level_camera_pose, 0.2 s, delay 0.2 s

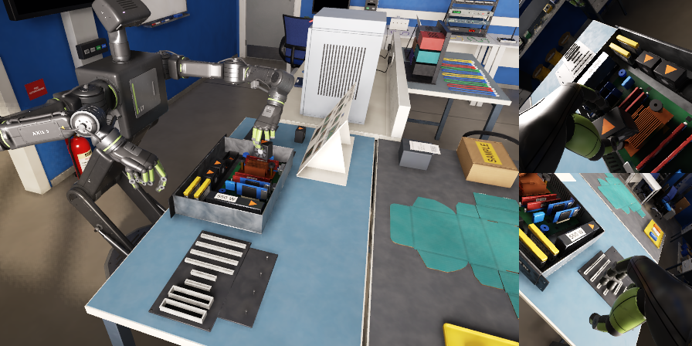R -290 552 754, 2 100 -1, 100 -2 -4, 47, tips 15 16 125, 24 78 126, 7 77 126, -10 40 66, -22 39 59. L 30 581 1064, 4 100 5, 52 -7 85, 33, tips 15 -23 124, 24 -71 125, 7 -71 125, -10 -42 56, -22 -42 51. Base. Camera 745, 2 56 83, 100 -3 0
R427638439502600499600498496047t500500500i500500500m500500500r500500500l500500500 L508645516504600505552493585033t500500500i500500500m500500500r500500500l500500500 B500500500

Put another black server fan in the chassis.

R428639438501600499600499496047i499500500m500501500r500500499l501500499 L508645515504600506552493585019t502483496i499510498m500509497 B491509500
